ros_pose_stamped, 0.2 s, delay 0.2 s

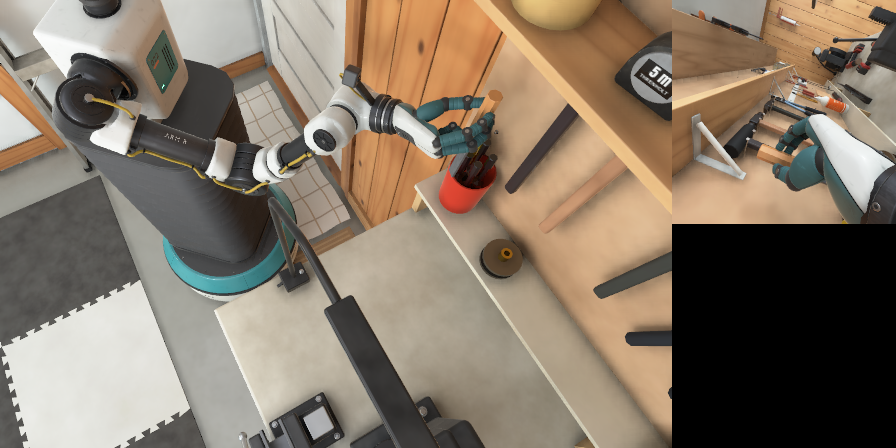R 720 -86 449, 84 41 35, 45 -89 -2, 16, tips 14 31 124, 23 62 125, 5 62 125, -10 43 56, -22 42 51. Camera 620 -548 1000, -10 37 -92, 96 28 0
pose: {position: {x: 0.7201, y: -0.0862, z: 0.4491}, orientation: {x: -0.557, y: -0.124, z: -0.798, w: 0.193}}
gripper: {position: 0.0161}
thumb: {thumb_x: 0.0144, thumb_y: 0.0307, thumb_z: 0.1239}
index: {index_x: 0.0230, index_y: 0.0619, index_z: 0.1248}
middle: {middle_x: 0.0053, middle_y: 0.0618, middle_z: 0.1246}
ring: {ring_x: -0.0099, ring_y: 0.0433, ring_z: 0.0557}
little: {little_x: -0.0218, little_y: 0.0418, little_z: 0.0511}

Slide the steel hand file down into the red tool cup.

pose: {position: {x: 0.7280, y: -0.0793, z: 0.4384}, orientation: {x: -0.541, y: -0.121, z: -0.809, w: 0.195}}
gripper: {position: 0.0013}
thumb: {thumb_x: 0.0179, thumb_y: 0.0595, thumb_z: 0.1120}
index: {index_x: 0.0214, index_y: 0.0474, index_z: 0.1195}
middle: {middle_x: 0.0051, middle_y: 0.0482, middle_z: 0.1180}
ring: {ring_x: -0.0100, ring_y: 0.0435, ring_z: 0.0555}
little: {little_x: -0.0214, little_y: 0.0418, little_z: 0.0511}
